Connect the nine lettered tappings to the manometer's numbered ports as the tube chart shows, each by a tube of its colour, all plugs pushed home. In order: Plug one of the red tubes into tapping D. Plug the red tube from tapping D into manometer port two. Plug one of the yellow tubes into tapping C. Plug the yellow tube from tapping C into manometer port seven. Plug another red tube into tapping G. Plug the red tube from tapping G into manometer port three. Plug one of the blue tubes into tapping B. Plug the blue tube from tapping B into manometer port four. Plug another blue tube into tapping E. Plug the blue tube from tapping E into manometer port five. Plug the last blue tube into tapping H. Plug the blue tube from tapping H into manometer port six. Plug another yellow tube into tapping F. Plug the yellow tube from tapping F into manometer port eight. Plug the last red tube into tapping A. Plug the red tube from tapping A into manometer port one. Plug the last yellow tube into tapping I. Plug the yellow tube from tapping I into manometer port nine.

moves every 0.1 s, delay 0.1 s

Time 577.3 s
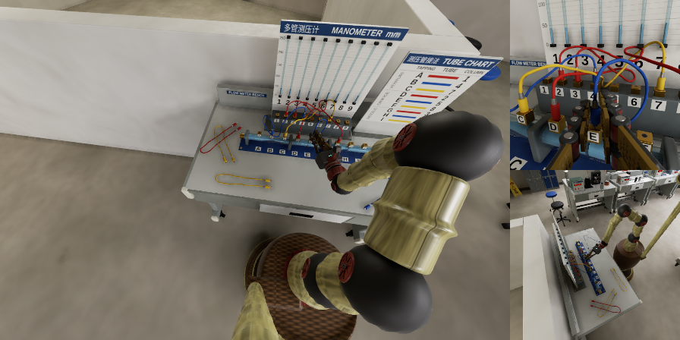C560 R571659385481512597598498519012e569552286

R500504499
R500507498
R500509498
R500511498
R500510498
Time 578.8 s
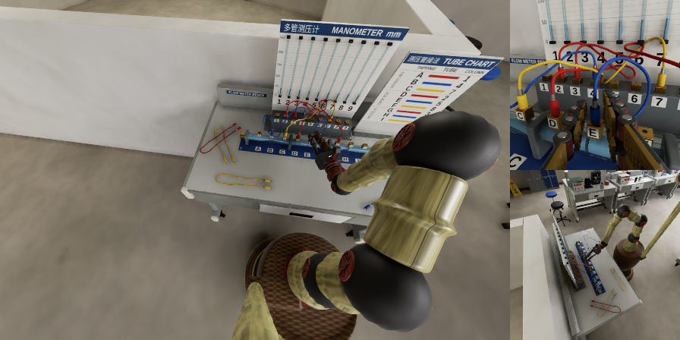C560 R571661384481513597598498519022e569553286

hold
hold
R501495494
R502489487
R504478479
R505469474499500499508
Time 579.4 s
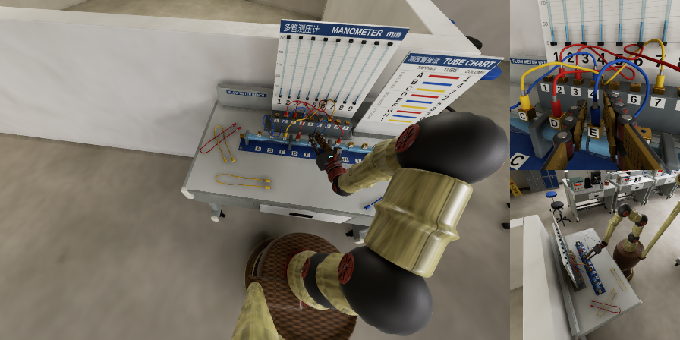C560 R571658380481513597598498519022e568549280

R506462470497500499500
R506461467493500499500
R507466465488499498500
R508474466484498496500
R510484471480497494500
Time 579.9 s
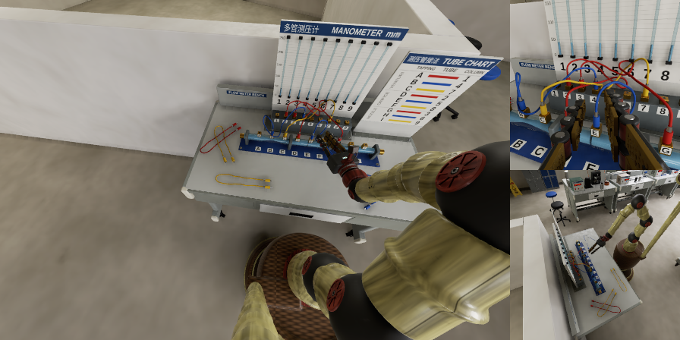C560 R574641365481525595598498520030e554533251

R511491478477495494500
R512497487475493493500
R514500494474492493500
R514500497474491493500
R514500497474490492500
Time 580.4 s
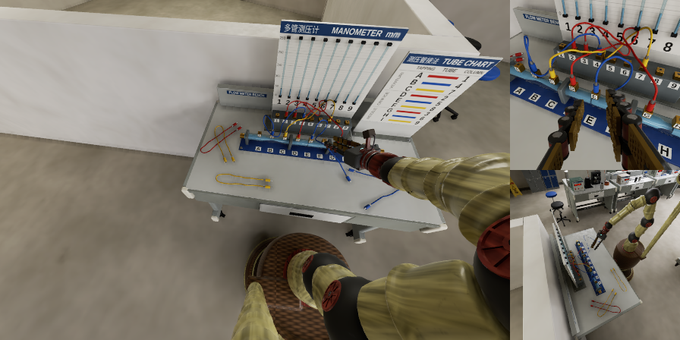C560 R580638357476563574595498532030e549526243

R515500496474489490500
R515501497473490488500
R516501496472490485500
R517501496470489482500
R517500497471489481500
